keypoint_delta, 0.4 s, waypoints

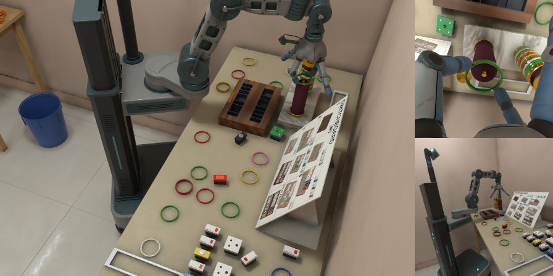R 343 919 1134, 0 100 0, 84 0 54, 55, tips 0 -37 157, 114 0 146, 0 37 157, -118 0 143. Base. Camera 1134, 0 74 67, 100 0 0

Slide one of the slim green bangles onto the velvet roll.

R500547500513499508488499492t500502499m500497499r499500500 B500500500
